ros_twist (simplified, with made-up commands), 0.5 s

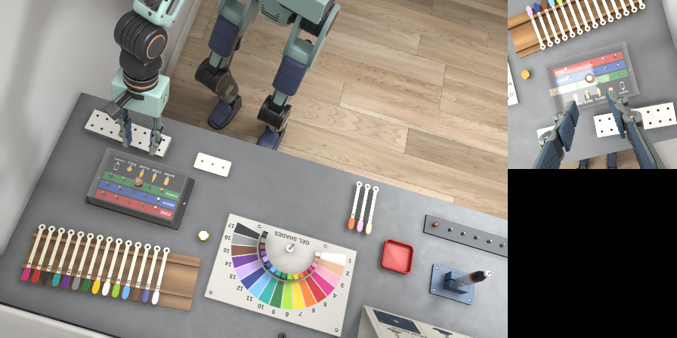R 643 12 198, 25 7 -97, 28 -96 1, 46. Base. Camera 942 356 1161, -37 -10 -92, -53 84 11

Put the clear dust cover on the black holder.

twist: {linear: {x: -0.038, y: -0.011, z: 0.035}, angular: {x: 0.00, y: 0.00, z: 0.00}}
gripper: {position: 0.046}
cmd_vel: {linear: {x: 0.000, y: 0.000}, angular: {z: 0.000}}
